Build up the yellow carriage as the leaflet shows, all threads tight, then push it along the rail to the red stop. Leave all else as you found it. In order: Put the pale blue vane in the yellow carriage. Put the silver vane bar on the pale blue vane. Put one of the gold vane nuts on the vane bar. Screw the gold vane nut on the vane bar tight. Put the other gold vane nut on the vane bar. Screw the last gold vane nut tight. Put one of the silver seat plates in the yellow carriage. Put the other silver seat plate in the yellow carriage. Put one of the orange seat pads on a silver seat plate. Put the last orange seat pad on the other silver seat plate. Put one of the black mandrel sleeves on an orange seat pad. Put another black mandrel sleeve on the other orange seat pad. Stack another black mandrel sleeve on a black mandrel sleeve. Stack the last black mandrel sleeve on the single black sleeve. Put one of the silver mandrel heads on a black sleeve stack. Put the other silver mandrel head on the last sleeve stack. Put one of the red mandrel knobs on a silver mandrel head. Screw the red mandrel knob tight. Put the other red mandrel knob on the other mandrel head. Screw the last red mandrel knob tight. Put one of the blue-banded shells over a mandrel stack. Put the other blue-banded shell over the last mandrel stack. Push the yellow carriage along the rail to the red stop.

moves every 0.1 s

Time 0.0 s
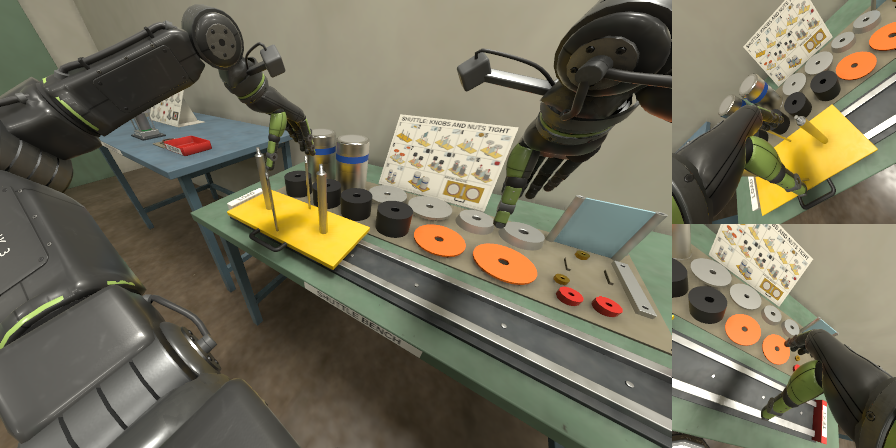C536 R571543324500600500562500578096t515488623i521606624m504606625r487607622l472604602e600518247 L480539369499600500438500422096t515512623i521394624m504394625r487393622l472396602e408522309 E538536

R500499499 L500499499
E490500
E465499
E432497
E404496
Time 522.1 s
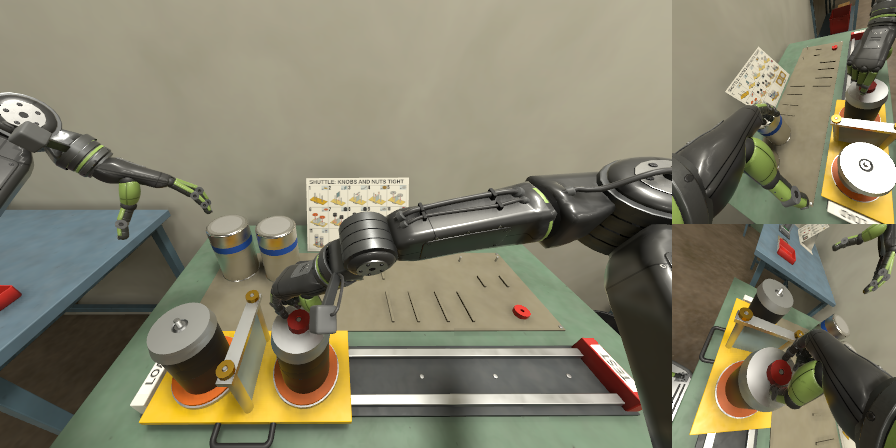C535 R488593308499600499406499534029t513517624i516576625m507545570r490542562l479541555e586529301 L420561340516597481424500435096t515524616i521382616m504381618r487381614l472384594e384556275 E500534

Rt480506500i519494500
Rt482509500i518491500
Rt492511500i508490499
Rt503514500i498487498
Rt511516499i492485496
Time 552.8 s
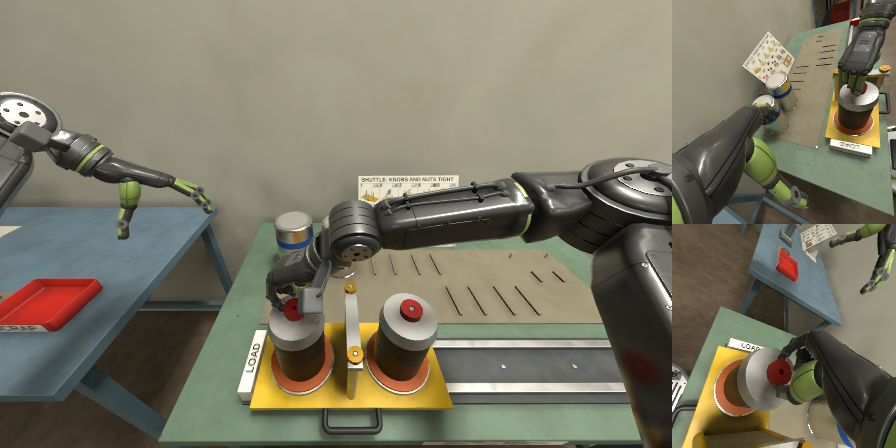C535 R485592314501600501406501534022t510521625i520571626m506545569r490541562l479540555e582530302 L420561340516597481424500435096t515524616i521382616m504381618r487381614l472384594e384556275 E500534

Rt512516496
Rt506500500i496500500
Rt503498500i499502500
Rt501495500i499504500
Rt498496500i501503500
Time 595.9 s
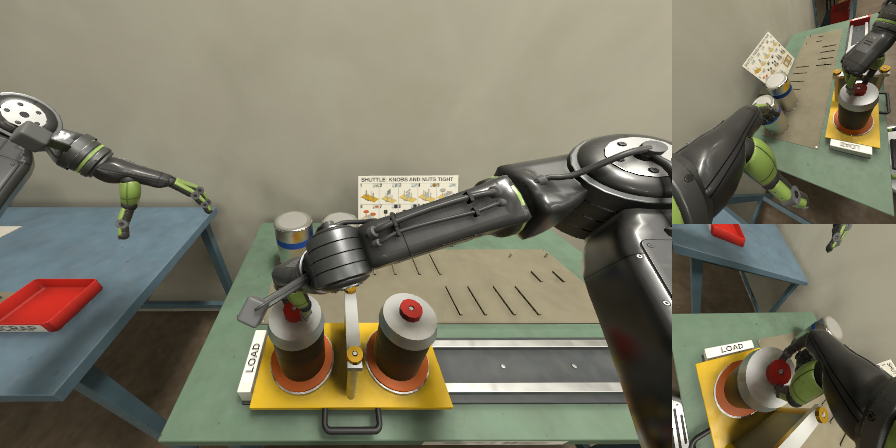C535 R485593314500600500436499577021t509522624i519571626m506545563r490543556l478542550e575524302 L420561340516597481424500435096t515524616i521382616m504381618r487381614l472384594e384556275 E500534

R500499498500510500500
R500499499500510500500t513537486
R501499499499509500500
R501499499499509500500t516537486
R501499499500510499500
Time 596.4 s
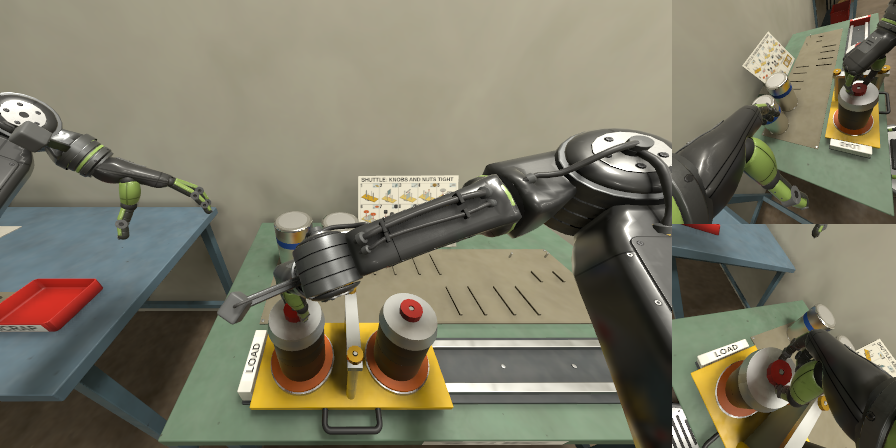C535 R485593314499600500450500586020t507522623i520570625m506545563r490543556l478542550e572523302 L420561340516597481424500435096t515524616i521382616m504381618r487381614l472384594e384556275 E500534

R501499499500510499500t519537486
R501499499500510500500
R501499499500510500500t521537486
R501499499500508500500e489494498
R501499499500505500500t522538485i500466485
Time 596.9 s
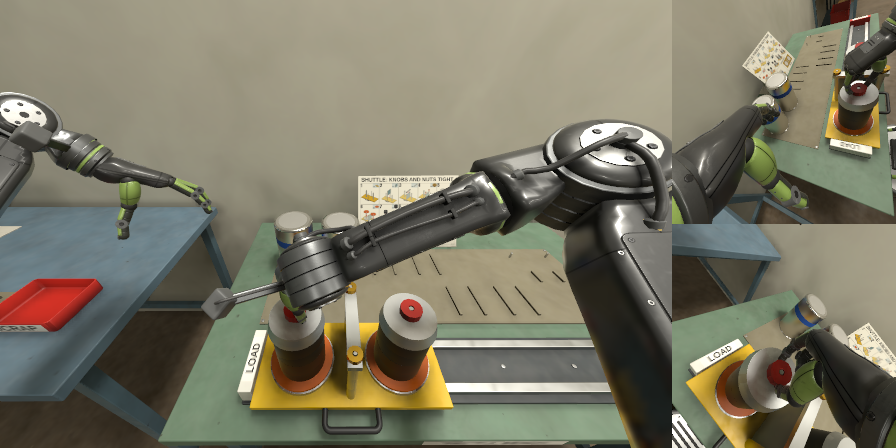C535 R485592314499600500463499593020t507522624i521570625m506545563r490543556l478542550e567521302 L420561340516597481424500435096t515524616i521382616m504381618r487381614l472384594e384556275 E500534

R501499499500504500500
R501499499500505500500
R501499499500505499500
R501499499500505500500t521538484i502466486
R501499499500505500500
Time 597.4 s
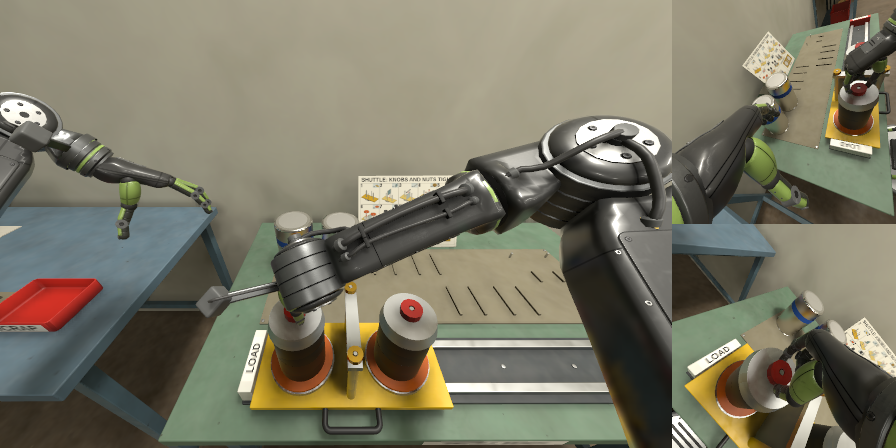C535 R485592314500600500468500595021t510522624i518570625m506545563r490543556l478542550e566520302 L420561340516597481424500435096t515524616i521382616m504381618r487381614l472384594e384556275 E500534

R501499499500505500500
R501499499500505500500
R501499499500505500500
R501499499500499500500
hold
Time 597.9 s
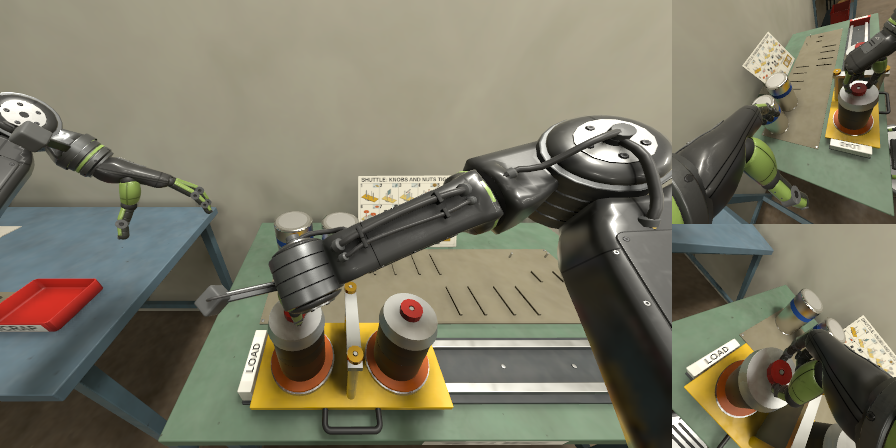C535 R485592314500600500468500595022t514521624i518570625m506545563r490543556l478542550e565520302 L420561340516597481424500435096t515524616i521382616m504381618r487381614l472384594e384556275 E500534

hold
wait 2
Rt512530491i501472490
Rt505510498i499491498
Rt500499500i500501500
Rt501497500i501503500
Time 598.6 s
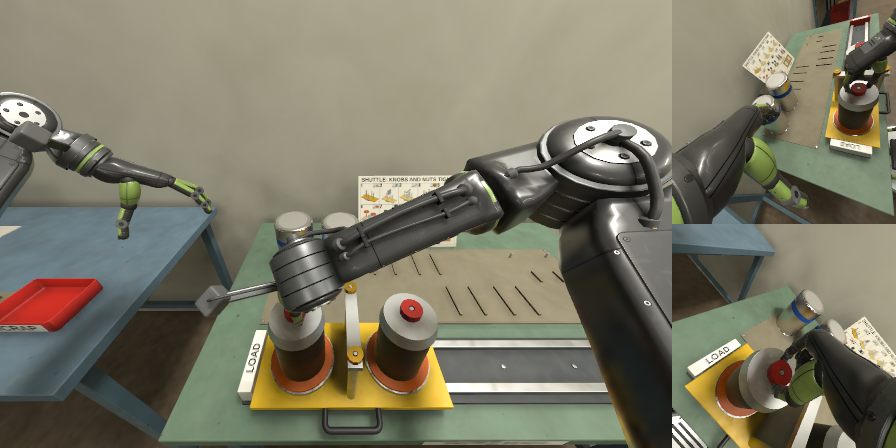C535 R485592314500600500468500595023t512520624i517571625m506545563r490543556l478542550e566520302 L420561340516597481424500435096t515524616i521382616m504381618r487381614l472384594e384556275 E500534

Rt502495500i501505500
Rt503492500i500509500m500499505r500498504l500498504
Rt502494500i498509500m500500506l500499503
Rt501498500i498503500m500500506r500498507l501498506
Ri498499500m500500506r500500504l501499502
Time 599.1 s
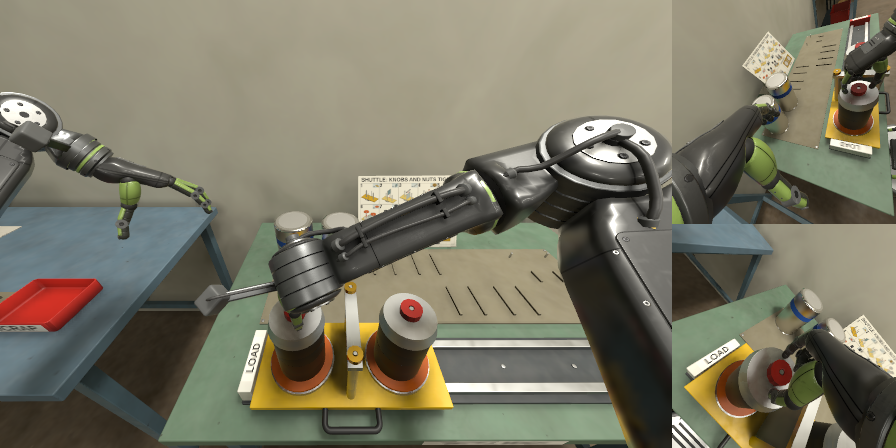C535 R485593314500600500470500595036t515512624i516581625m506545568r490541560l478540554e565520302 L420561340516597481424500435096t515524616i521382616m504381618r487381614l472384594e384556275 E500534

Rt500502500m500499505r500500503l501498503
Rm500499504r500500502l501499503
Rr500500502
Rm500500501r500500502
Rr500500502
Rl500501501
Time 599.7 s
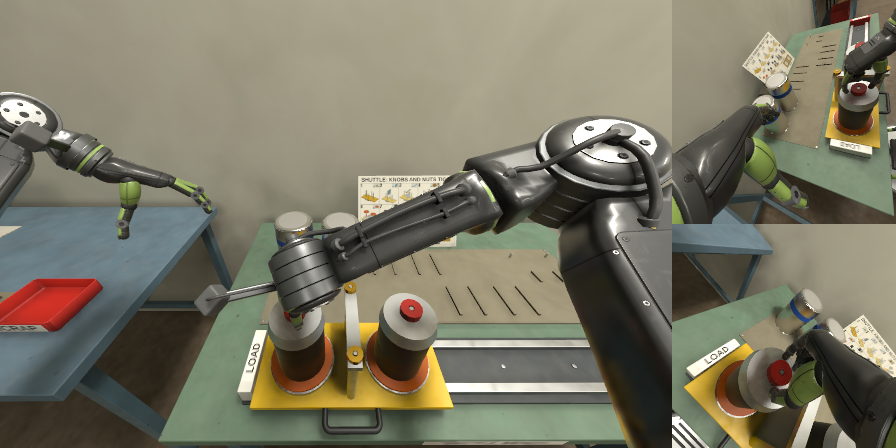C535 R485592314500600500470500595032t515514624i515579625m506544574r490541565l479538559e565520302 L420561340516597481424500435096t515524616i521382616m504381618r487381614l472384594e384556275 E500534

R501498499r500499501
R501493499
R501486499
R501482498
R501481498
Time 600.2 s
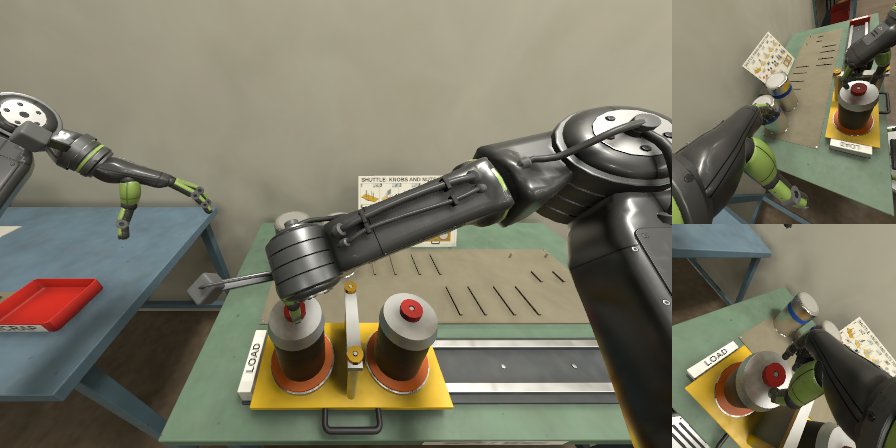C535 R485587314500600500470500595032t515514624i515579625m506544574r490540566l479539559e566518301 L420561340516597481424500435096t515524616i521382616m504381618r487381614l472384594e384556275 E500534

R501488499
hold
hold
hold
Lt505497502i500499500
Lt533476506i501492496m500495500r500498499
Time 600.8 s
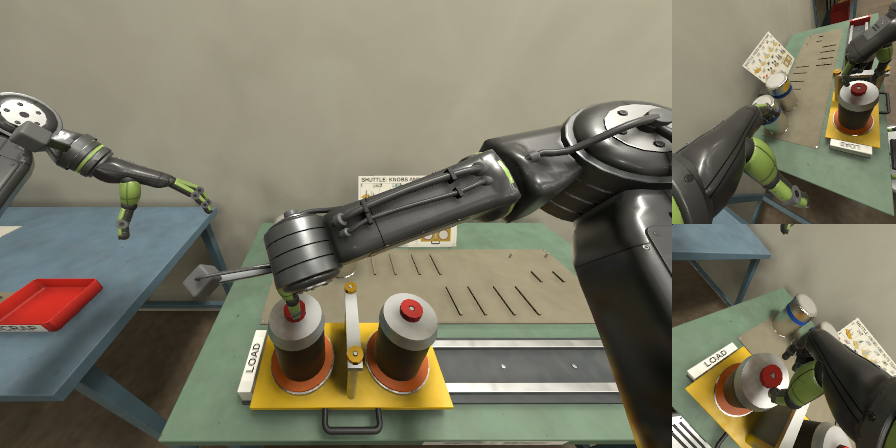C535 R485585314500600500470500595032t515514624i515579625m506544574r490540566l479539559e567517300 L420561340516597481424500435096t518523617i521381616m504381618r487381614l472384594e384556275 E500534

Lt558446497i503486491m500484497r499491496l498499499
Lt559417478i504482487m501475491r497483491l494498498
Lt527405459i504486489m501472485r496482489l491496495
Lt490420459i503491492r496483487l490493492
Lt477452475i502494494
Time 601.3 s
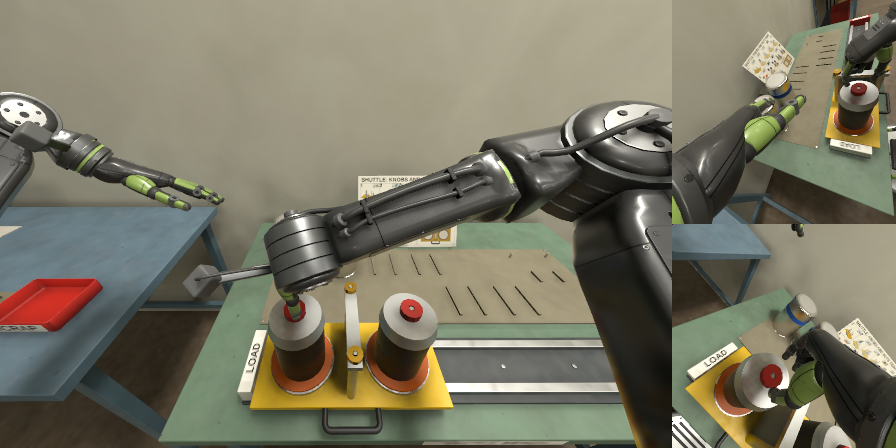C535 R485585314500600500470500595032t515514624i515579625m506544574r490540566l479539559e567517300 L420561340516597481424500435040t574409579i526360602m505348603r483358601l463381591e384556275 E500534

Lt480480491i501496495r499495495
Lt487493499i500497496m500499499
Rt505502501i500504500m500500501 Lt493496499l499498497
Rt528516499i501519498m499499515r500499505l500500501
Rt550539487i505543489m497529546r498509535l499500516
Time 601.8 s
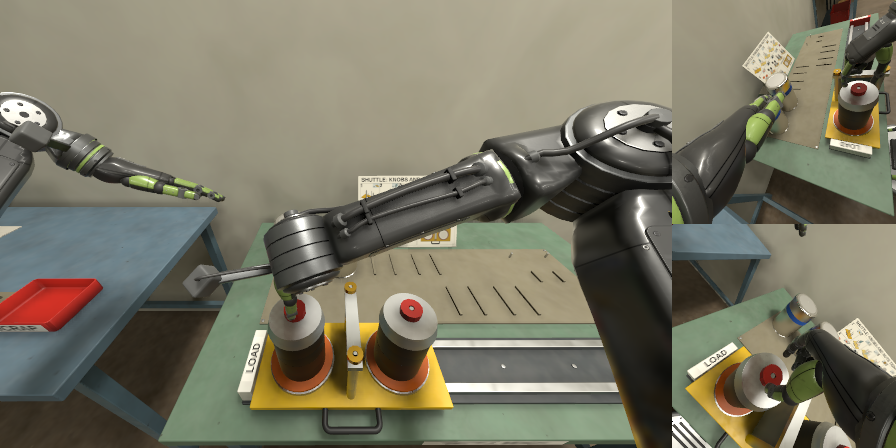C535 R485585314500600500470500595030t531521625i516590625m506542582r490539569l479539560e567517300 L420561340516597481424500435029t557396574i527357597m505347602r483356598l460380588e384556275 E500534

Rt550560469i508553478m497581545r493551554l492520540
Rt523569456i509541477m499603516r492596532l483562538 Lt501500500
Rt494557460i507522483m501580487r494596498l480578513
Rt484533476i504510491m501535481r498560477l484562489
Rt490512492i502506494m500510491l495527486
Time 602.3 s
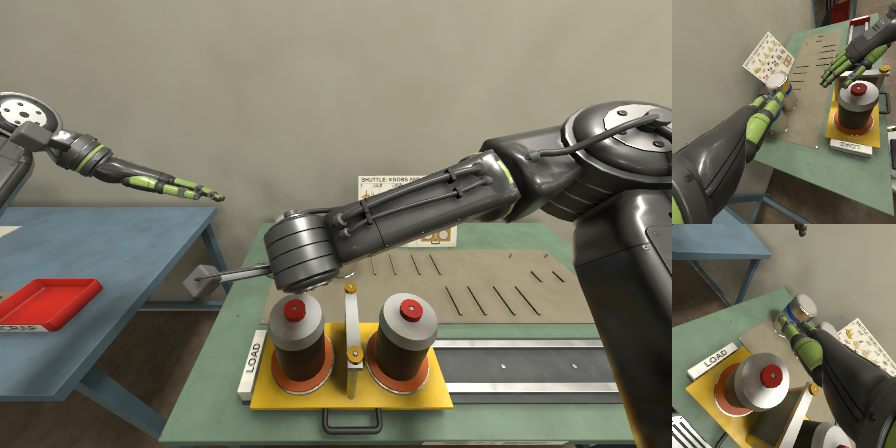C535 R485585314500600500470500595028t561601575i526642599m504647608r482642601l458616592e567517300 L420561340516597481424500435030t558397574i527357597m505347602r483356598l460380588e384556275 E500534

Rt493504498m500507494r500505494l501509493 Lt498500501
R503498502499501502500m500505495r500502498l502505495 L504499500499499499500
R506498507498503504500i500499500 L508500503497496497500
R509497513496505507500i500499500m500500499 L513501507496493495500t499499500
R511496519495507510500i501503496m500499500e522510501 L517502511494491494500
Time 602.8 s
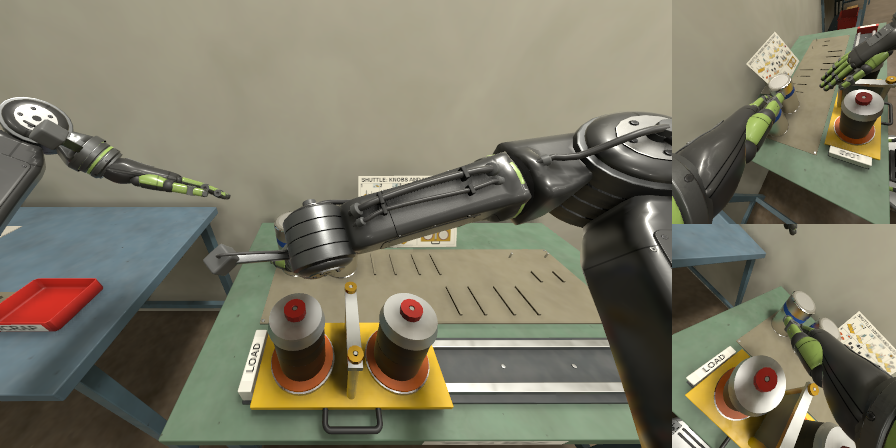C535 R487584319492600496475502597026t556604574i526639603m504650606r482645597l460623585e571519301 L424561343523595478429501430029t556396575i527357597m505347602r483356598l460380588e385556277 E500534

R513496523494508512500m500503496e526512500 L520502512492489493500
R515496525493509513500 L521503513492487492500t499499500
R515495526493509513500 L522503513492487491500t496499500
R515495526493509513500i500499500 L521503513492487491500t497499500
R515495525493509513500i500503496 L522503513492487491500t501500500
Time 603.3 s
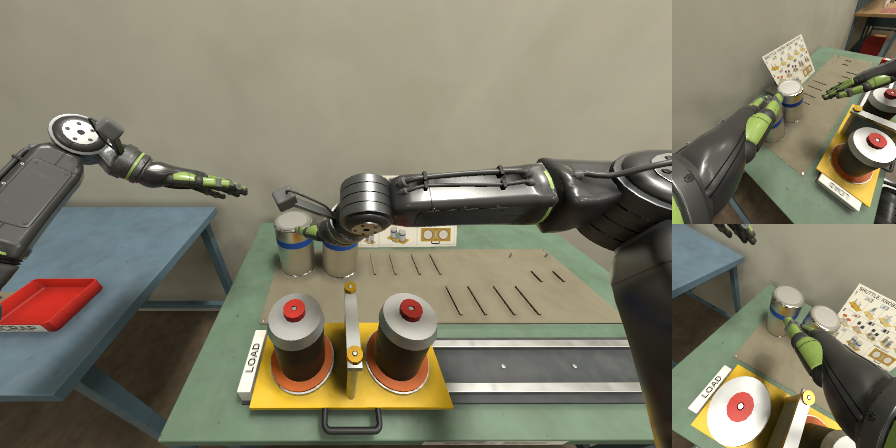C535 R493582333467593486490511599026t556604574i526639602m504650606r482645597l460623585e586527300 L435563350544585471447498415028t553395574i527357597m505347602r483356598l460380588e388559281 E500534

R515495525493509514500 L522503513491487491500
R515496525493510514500m500499500 L522503512491487491500
R515496526493510513500m500503496e516514497 L522504512492486491500t501501500
R515496525493509513500i500499500e513512497 L522503512492486491500t501500500
R515496525493509514500i500503496 L522503512492487491500t499500500
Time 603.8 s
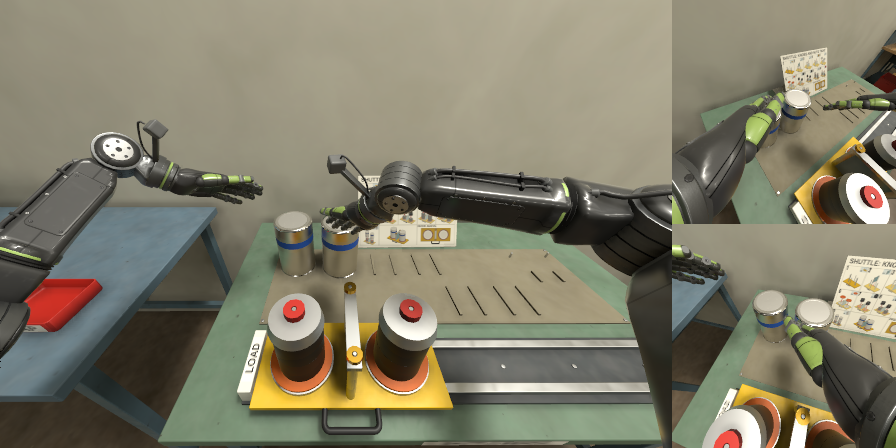C535 R500580347442579482503524597026t556604574i526639602m504650607r482645597l460623585e596536299 L448565358565571472470490405030t556396574i527357597m505347602r483356598l460379588e391563284 E500534

R515496525493509514500 L523504512492487491500t499500500
R515497525492509513500 L523504512491487491500t499500500
R515497525492510513500 L523504512491487491500
R514497525493510513500 L523503512492487491500e506503506
R514496524493509514500i500499500 L522503512492487491500e505503504
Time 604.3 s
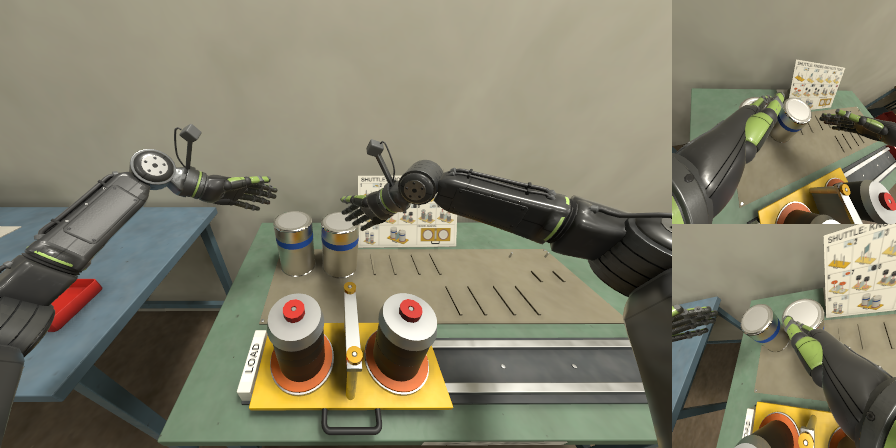C535 R506578362421559484512540591027t556604574i526641600m504650606r482645597l460623585e600545298 L460567366582554479491477403029t555396574i527357597m505347602r483356598l460379588e394566286 E500534

R514496524493509514500i501503497 L522503511492487491500
R514497524493509513500i500499500 L523504511492487491500
R514497524493509513500i501504495 L523504511491487491500
R514497524493510514500 L522503511491487490500
R513497524493510514500e497511502 L522503511492487491500
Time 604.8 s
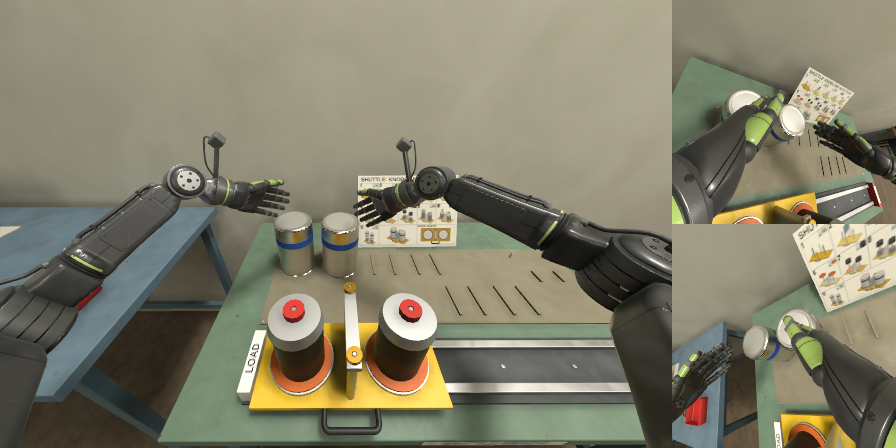C535 R513576376407535493515556581026t556604574i526640601m504650606r482645597l460623585e601553298 L473569374593535494509461408029t555396574i527357597m505347602r483356598l460379588e397568289 E500534

R513497523493509513500e495509503 L523503511492487491500
R512497523493509513500 L524502511491487491500
R512497522493509512500 L523504511491486491500
R511497519494508511500i500503496 L523503511491486491500
R508498515495507509500 L523503511491487491500
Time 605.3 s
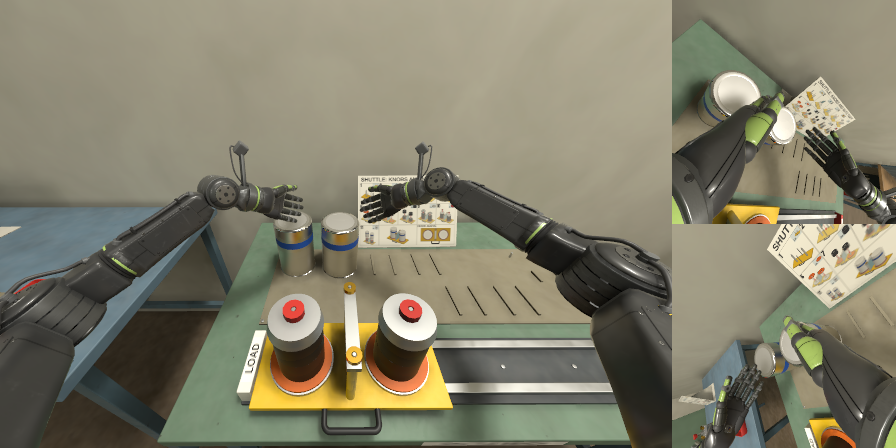C535 R519575389401513505513569571026t556604574i526640601m504650606r482645597l460623585e598558300 L485571382597520514522444421029t555396574i527357597m505347602r483356598l460379588e403570293 E500534

R506498511496505507500 L523503511492487491500e516500511
R504498506498503505500 L521503510492487491500e515498510
L519502508492489492500
L515501507494491494500l500498497
L511501505496493496500
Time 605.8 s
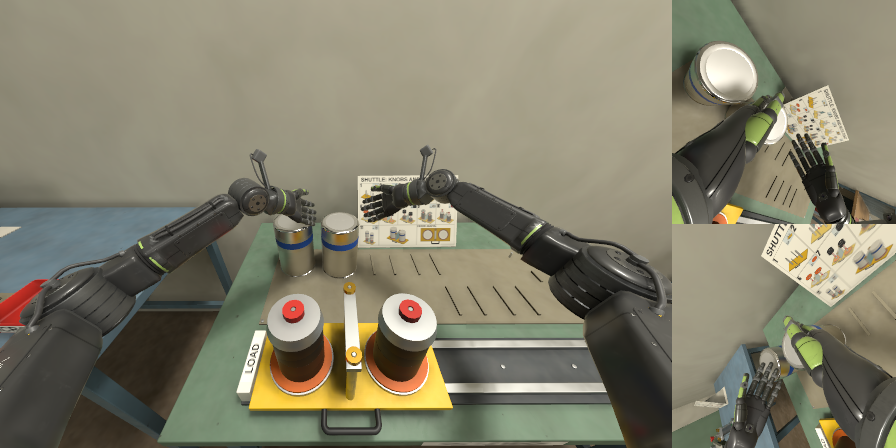C535 R520574392401507509511572569027t556604574i526640601m504650606r482645597l460623585e597560300 L495573388595509531528430434029t555396574i527357597m505347602r483356598l460379588e411570298 E500534

L507500502497496497500
L503499500
L501499499
hold
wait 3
R498498498 L498499498
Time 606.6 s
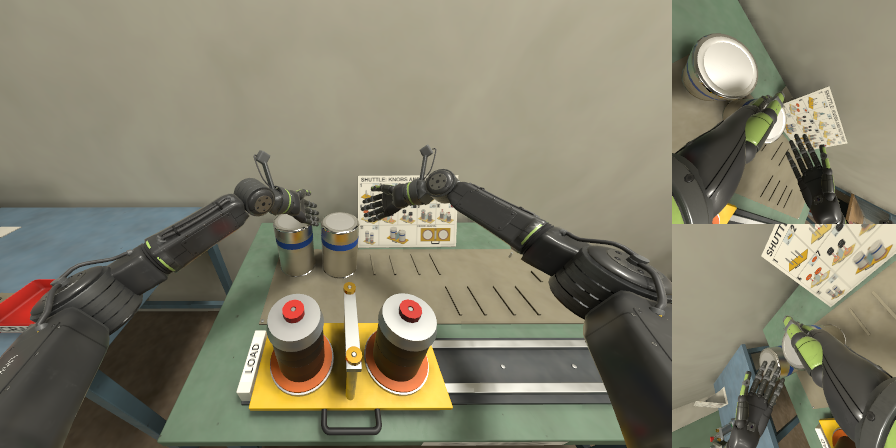C535 R520574392401507509512572569027t556604574i526641601m504650606r482645597l460623585e597560300 L497573389594508533529428436029t555396574i527357597m505347602r483356598l461379588e413570300 E500534

hold
hold
hold
R499509499 L500509499500499500500
R498519500 L499519500
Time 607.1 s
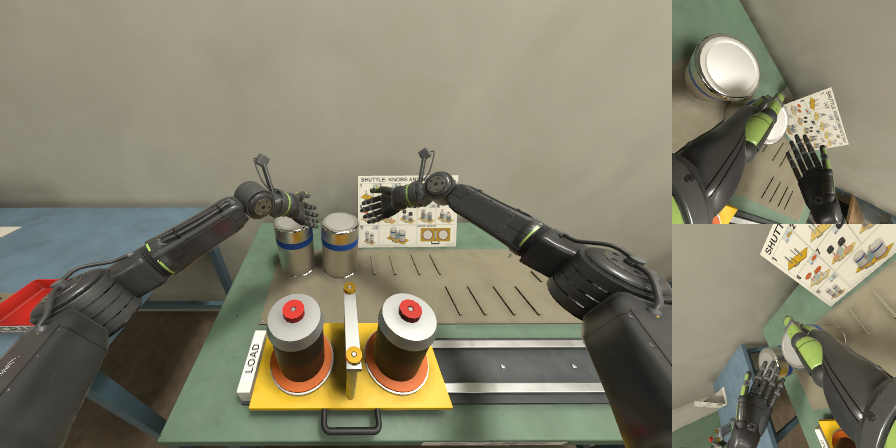C535 R519577392401508509512572569027t556604574i526641601m504650606r482645597l460623585e597561300 L496576389594508534529428437029t555396574i527357597m505347602r483356598l461379588e413571299 E500534

R499524500 L499525500
R500524500 L499524499
R500523499 L500523498
R500519498i500499500 L500518498
R500510498i500503496 L500510498
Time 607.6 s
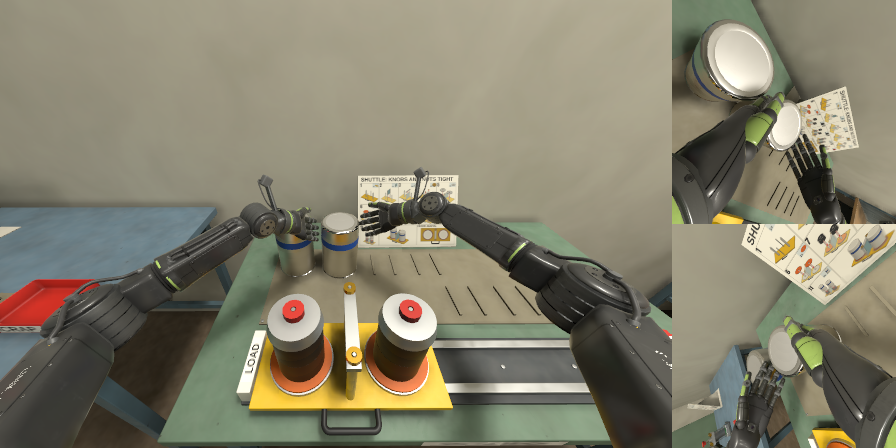C535 R519589392401507509511572569026t556604574i526639602m504650606r482645597l460623585e596568300 L496588389594508534529428437029t555396574i527357597m505347602r483356598l461379588e413578297 E500534

hold
hold
hold
hold
L501498500
R497499499i500499500 L503498500
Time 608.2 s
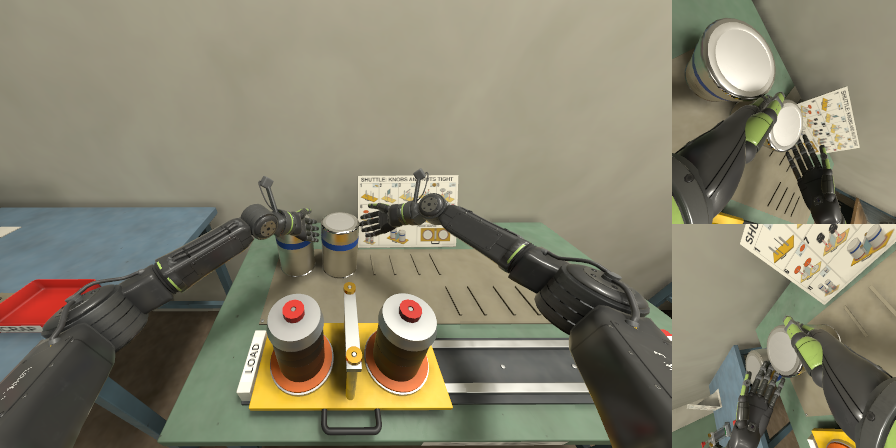C535 R519589392401507509511572569027t556604574i526641601m504650606r482645597l460623585e596569300 L496589390594508534529428437029t555396574i527357597m505347602r483356598l461379587e413578297 E500534

R494499498i501503496 L506499499
R493498498 L507499499
R492498497m500503496 L507499499
R492499497m500502496 L506499499
R493498498500499500500i500499500 L506499499
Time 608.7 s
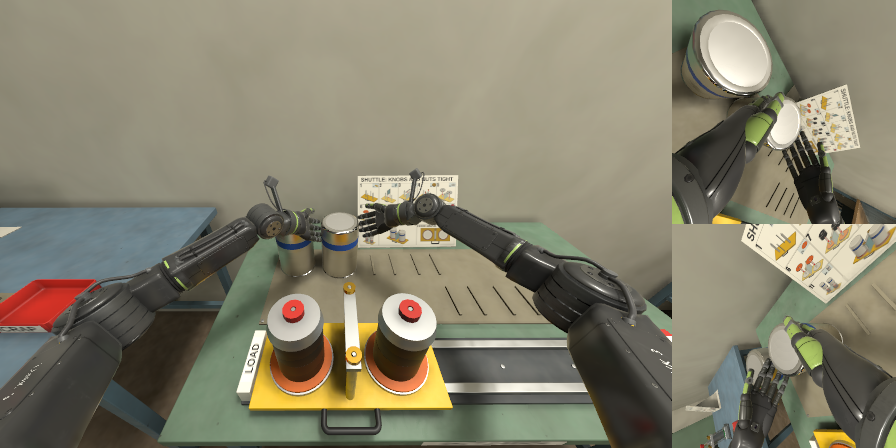C535 R516589392401508510513571569029t556604574i527641600m505654602r482645597l460623585e595568300 L499589390593509535530429437031t555396574i527357597m505344598r483356598l461379587e415578299 E500534

R493498498i500503496m499501498 L505499499m499504504
R493499498i500503496m499500498 L505499498m498505505
R492499497i500504495m499500498 L505499497501501498500m498505506l499498497
R492499497i500503495m499497502 L506499497m498504505
R492499496i500503495m499499499 L506499498
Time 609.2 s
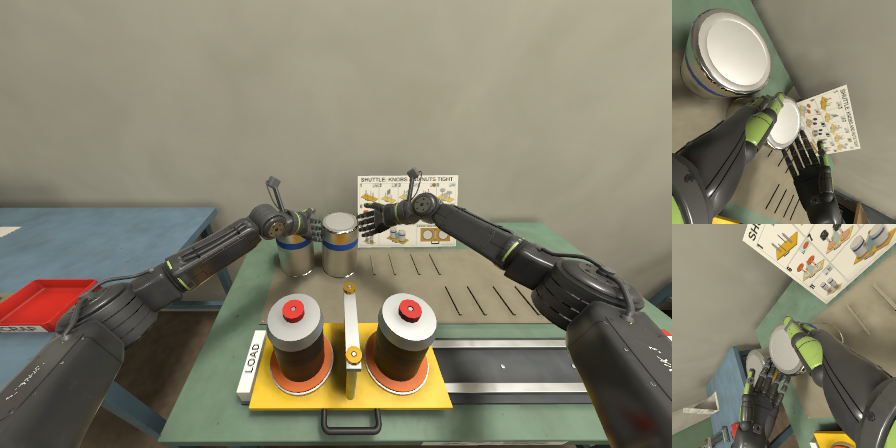C535 R515589392401510510514571569030t556604574i527642599m505655600r482647596l460623585e594567301 L500589390593509536531429437032t555396574i527356596m505343596r482354596l460379587e416579299 E500534

R492499496i500503495m499497501 L507499498m497505507
R491499497i500503495r501498502 L507499498m497506508
Ri500502495m498499499 L507499498m497507509r500501502
R492499496i500502495m498498500 L508499498i500501501m497509511
R492499496i499499498r501496505 Lr500502503
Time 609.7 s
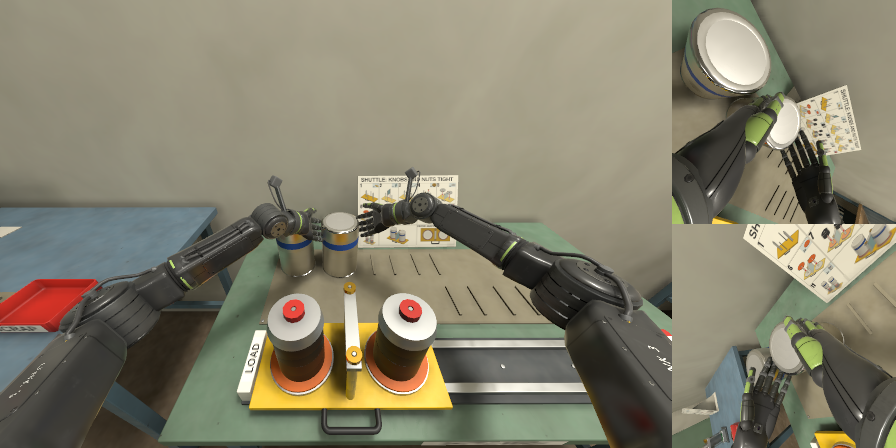C535 R514589392401510510515571569032t556604574i527644594m505657595r482649592l460623585e594567301 L500589391593510537533429437032t555396574i527356596m505342597r482353596l460379587e417578300 E500534

Ri500500497m498497504 L508499497i500501502m497510512r500501502
Ri500499502m498496505 Lm497511512r500501501
Ri500499503m498496506r500494508 Lm497511512r500501502
Ri500498504m498495507r500493508 Li500502502m496512513r500502503
Ri500499502m497495507r500492509 Li500503503m496513514r500502503
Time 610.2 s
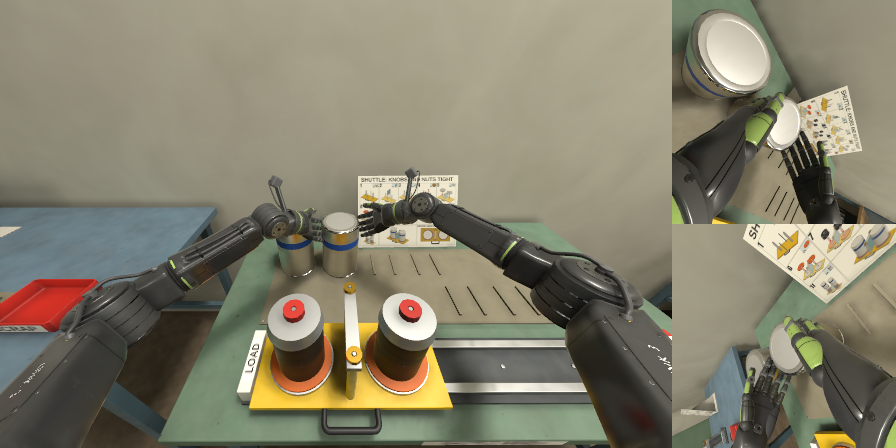C535 R515589392401511511515571569031t556604574i527643596m505657596r483648593l460623585e594567301 L500589391592511537533430437031t555396574i527357598m505343598r482354597l460379587e417578300 E500534

R492499496i500499502m497495508r500491510 L509498497m496514515r501502501
R491498496i500501500m497495507 L510498496i500500499m497515515r501502502
Rm497493509 L511498496r501501501
R490498495i500499501m498495506r500491510 Lr501502501
Ri500499501m498494507 Li500499499m497516516
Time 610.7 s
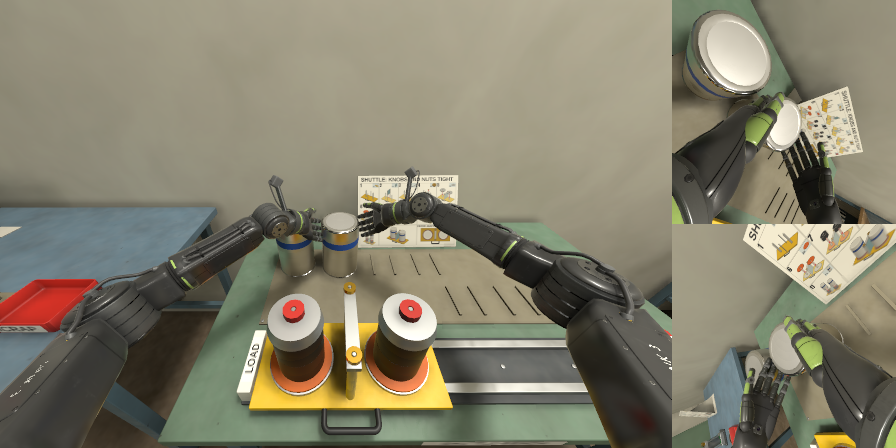C535 R514589392401511511516571569032t556604574i527644596m504657597r482647594l460623585e594566301 L500589391592511538534430438030t555396574i527357597m505344599r482355597l460379587e417578300 E500534

Lm497517516
Rm498493508r501490511 Lr501501501
Lm497518517r501501502
R490498495m498493508r501490511 Lr501499500
Rm498493509r501489512 Lr501500501
R490496495m498492509r501488512 L511496495m497518517r501502502
R490487495m498491510r501488513 L511487495m496519518
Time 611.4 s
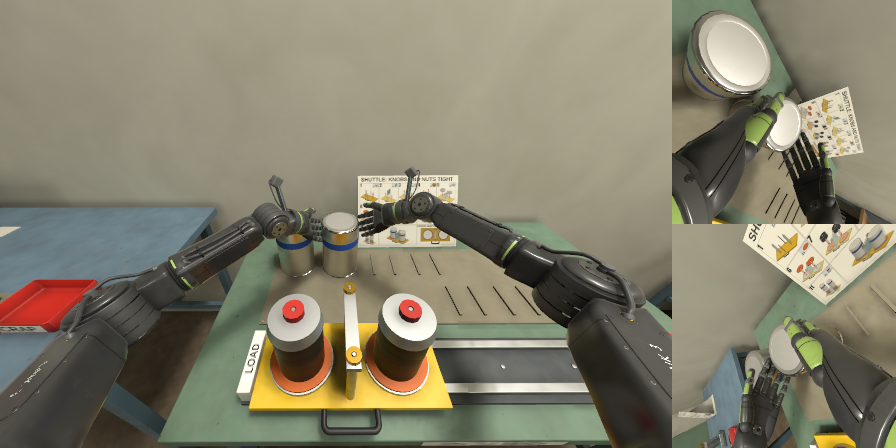C535 R515589392401512511517571568031t556604574i527643597m504656599r481646596l460623585e594566301 L500589391592512538535430438030t555396574i527356596m504345599r482355597l460378587e417578299 E500534

R489476495r502487513 L511475495r501502503
R489462494m499490510 L511462495m498520518
R488453493m499490510 L510453495m499521519r502503503
R487448491m499490510 L509448493m500521520r502502502e505478508
R485447489m499491510r503488512 L509447491m500521519r502502502
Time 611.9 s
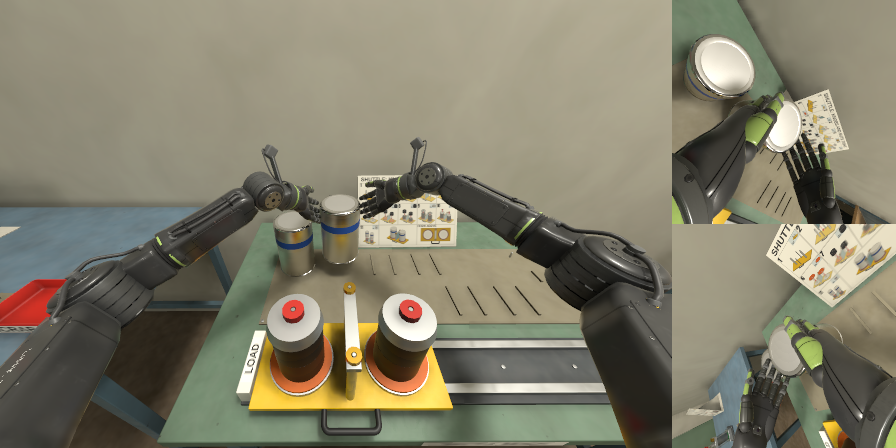C535 R515569391402512512517571568030t556604574i527643597m504654601r481645597l460623585e595556301 L500569390592512538534429438030t555396574i527356596m503345600r482355597l460378587e417569301 E500534

R483449486e495481501 L507449488m500522520
R481451482e495480502 L504451484501505495500
R479455478500497505500m499490511r503488512e498482499 L501454480501506495500m499523520
R477457474m499490510r504488512e499483498 L499457477
R475462470500497505500m499491510 L498462473501506496500m499524521
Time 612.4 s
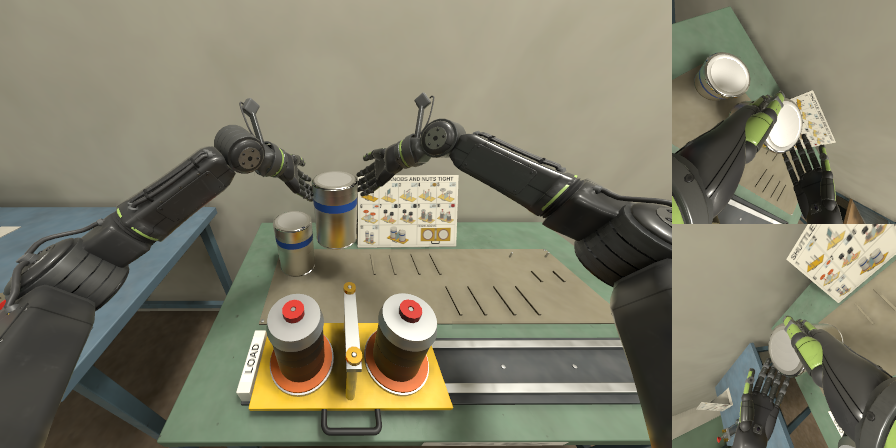C535 R510546383402512514519571568030t556604574i527643597m504654601r482645598l460623585e596542299 L495546382592512537534429438030t555396574i527356596m504345600r483355598l460378587e413558301 E500534

R473464467m499489510 L496463469m500524521
R470468462500497505500m499491509 L493468465501507495500r500501502
R469471458500498506500m499489510 L491471462501508495500
R466475455500498506500m498490510r503488511 L488474458501508495500m499525521
R465477452500498506500e498481494 L486476455501508495500r500504504e475498481
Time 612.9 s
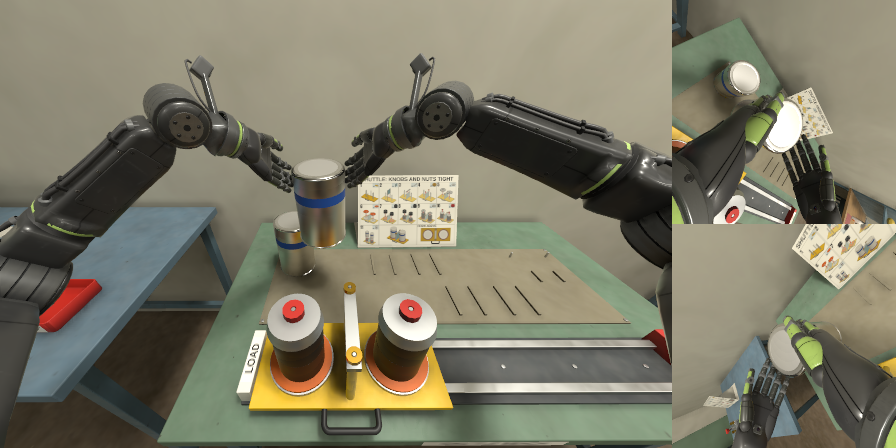C535 R499532365402512518521571567030t556604574i527643597m505654601r483645597l460623585e599531295 L485532363593512533532429437030t555396574i527357596m504345600r483355598l460378586e402552294 E500534

R465478450e496479493 L486478454501508495500r500505505
R464478449501497505500e494481495 L486478454501508495500m499526522
R464479449501498505500m497489511e490481496 L486479454501508495500r500501501
R465479452500498506500e488481496 L487479455501508495500r500501500
R468482456500497506500r502487512e488484497 L490481459501508495500r500500499
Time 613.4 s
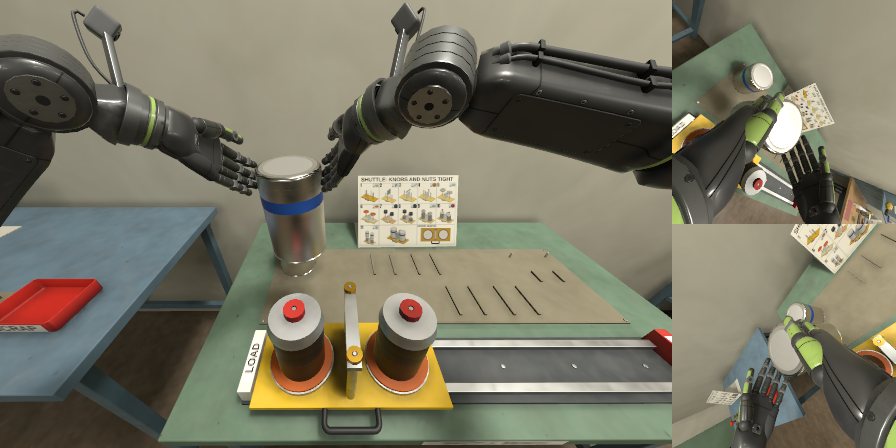C535 R486522341403512523525571566030t556604574i527643597m505654601r483645597l460623585e596516289 L472522341595513529529429436030t555396574i527356596m504346601r483356598l460378586e388549281 E500534

R472485462m497488512e488491501 L493484465
R478495472e488519519 L500493476501507495500m499526521r500501501
R486500485e489546534 L506501486m499527522r499500501
R492499496500496507500r503488512e492540527 L511502494500506495500
Rm499487513 Lr499502502
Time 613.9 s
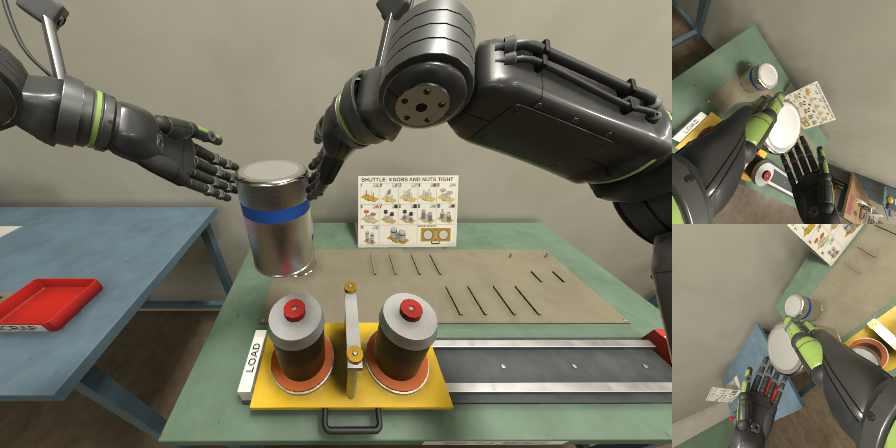C535 R482522333404513524526572565030t556604574i527643597m503655600r481645598l460623585e591522296 L468521333595513528529430435030t555396574i527357596m505346601r482354597l460377586e384549274 E500534

Rr504488512
Rr504488512 Lm498528522
Rm499486514r505488512 Lr500502502
Rr505488511
Rr505488511 Ll500499498
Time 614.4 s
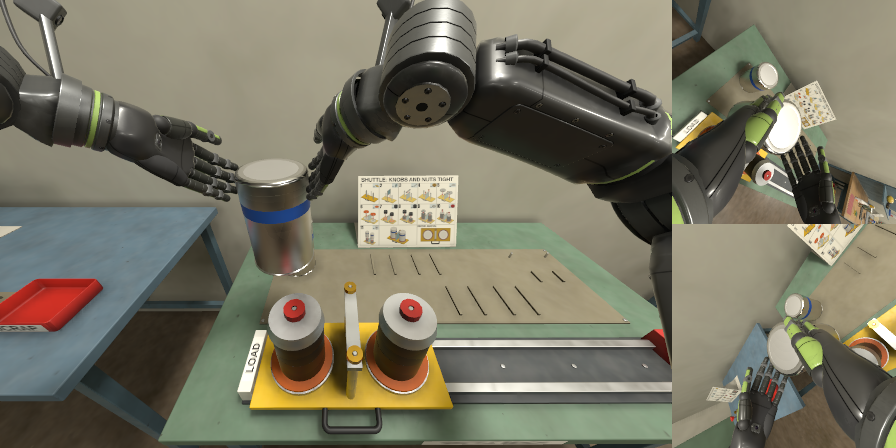C535 R481521333404513524526572565030t556604574i527643597m504654601r482645598l460623585e591523296 L467521333595513528529430435030t555396574i527356596m505346602r482356597l460377586e383549274 E500534

hold
R492497497m498485514 Lr500501502 B497499500
B488497500
Rm498485515 Lr500502503 B473493500
Lm497528522r500502502 B459489500
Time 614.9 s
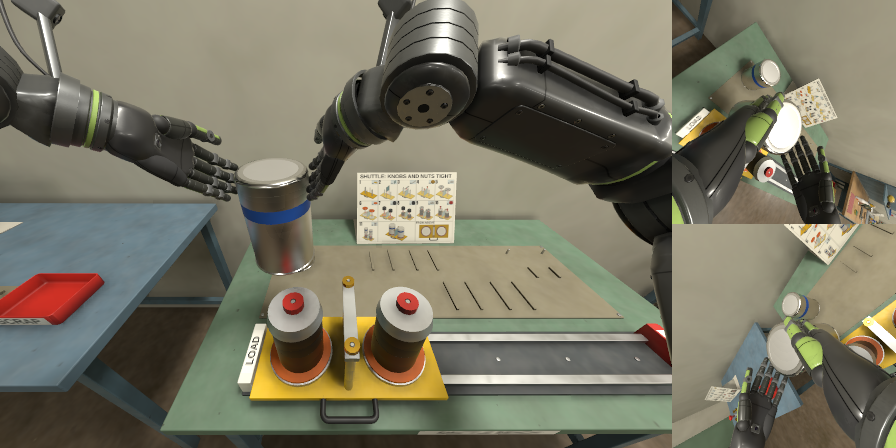C535 R482522332404513524526572565030t556604574i527643597m505654601r482644598l460623585e591522295 L468522332595513528529429436030t555396574i527356596m505346601r482355598l460378587e384548273 E500534

B451487500
Rm498485514 Lr501501501 B450487500
Rm498484515 B456489500
Rr504489511 B468492500
B484496500
